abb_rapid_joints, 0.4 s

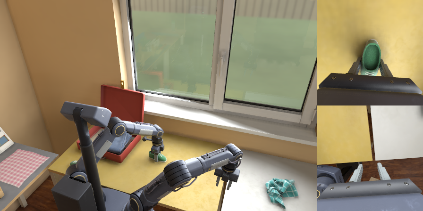R joints -65 -14 -99 84 -26 85 -36, 279 -542 203, 0 10 -99, 1 -99 -10, 44. L joints -39 64 -17 67 -3 60 124, 531 -68 13, 0 0 -100, 100 5 0, 51. Torso joints 418. Base. Camera -674 -630 1245, 78 35 -52, 39 -92 -3
T_ROB_R: MoveAbsJ [-64.6,-14.4,-99.2,84.1,-25.8,84.9,-35.9], vmax, fine, tool0;
T_ROB_R: g_MoveTo 43.8;
T_ROB_L: MoveAbsJ [-38.5,64.2,-16.6,66.9,-3.1,60.0,124.4], vmax, fine, tool0;
T_ROB_L: g_MoveTo 51.1;
Set_torso [418.5];
Set_base [0.0,0.0,0.0];

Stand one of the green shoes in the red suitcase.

T_ROB_L: MoveAbsJ [-38.6,63.9,-16.6,66.6,-3.0,60.7,124.4], vmax, fine, tool0;
T_ROB_L: g_MoveTo 41.3;
Set_base [0.1,0.0,0.0];
